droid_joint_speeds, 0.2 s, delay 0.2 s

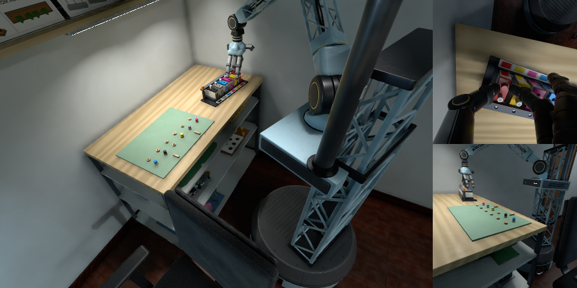R joints 40 51 37 86 -31 56 -113, 781 -198 927, -3 6 -100, -48 88 7, 16, tips 0 -22 176, 30 95 177, 0 18 178, -30 95 176. Torso joints 516. Base. Camera -237 684 1606, 60 -38 -70, -61 -79 -9

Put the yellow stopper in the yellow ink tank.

[0.01, -0.04, 0.01, 0.04, -0.02, -0.03, -0.02, 0.83, 0.000, 0.006, 0.000, 0.000, 0.042, -0.030, 0.000, 0.000, 0.000, 0.000, 0.037, -0.028, 0.000, 0.000, 0.000, 0.00]
